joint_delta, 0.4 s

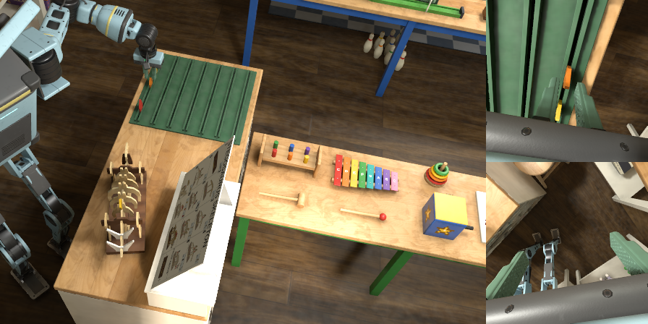R joints -3 131 33 104 127 -84 33, 433 -345 374, 0 0 -100, 0 -100 0, 110. L joints 116 136 -110 106 82 -75 -89, 76 669 71, 1 0 -100, -87 -49 -1, 22. Torso joints 455. Base. Camera 1212 -321 1567, -31 50 -81, 77 64 9

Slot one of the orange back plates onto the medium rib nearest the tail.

R502500500500500499500500 L515495466488486521500500 B500500500
